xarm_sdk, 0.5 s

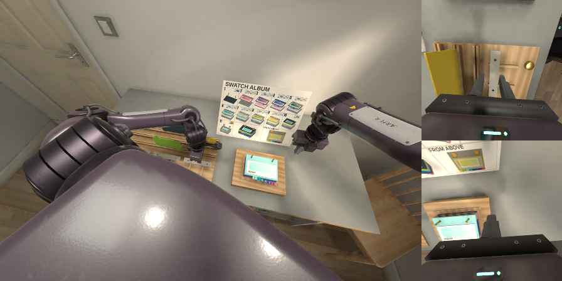R 595 -58 153, 1 0 -100, 45 -89 1, 0. L 329 285 76, 5 0 -100, -91 -42 -4, 33. Base. Head 39 58. Camera 110 45 753, 41 33 -85, 62 -78 0
right.set_servo_cartesian([595.4, -58.1, 153.5, 179.7, -0.3, 26.7])
right.set_gripper_position(0)
left.set_servo_cartesian([328.8, 285.4, 76.3, -177.6, -1.0, -65.5])
left.set_gripper_position(255)
base.move(0.0, 0.0, 0.0)
head.move(38.6, 58.1)

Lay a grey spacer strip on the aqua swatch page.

right.set_servo_cartesian([594.9, -58.0, 153.4, 179.7, -0.3, 26.7])
left.set_servo_cartesian([320.4, 299.8, 53.4, -180.0, 0.1, -63.7])
base.move(-0.1, 0.0, 0.0)
